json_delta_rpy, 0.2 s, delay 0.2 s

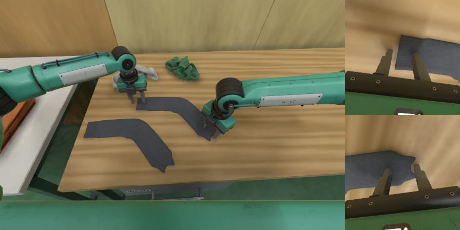R 449 -153 824, 6 3 -100, -81 -58 -6, 45. L 612 157 824, 0 -7 -100, 4 -100 7, 40. Base. Head 0 52. Camera 130 0 1333, 61 0 -79, 0 -100 0

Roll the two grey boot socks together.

{"right": {"position": {"x": 0.0, "y": 0.1, "z": -0.6}}, "left": {"position": {"x": -0.8, "y": -0.1, "z": -0.5}}}
